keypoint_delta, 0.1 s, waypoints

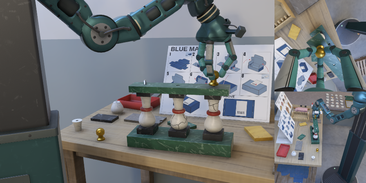R 207 192 878, 0 100 0, -100 0 -6, 26, tips 0 -21 151, 18 11 151, -18 10 151. Base. Camera 428, -2 25 97, 100 6 0

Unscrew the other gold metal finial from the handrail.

R500501498500501483497500523t500497500i502501500m499501500 B500500500
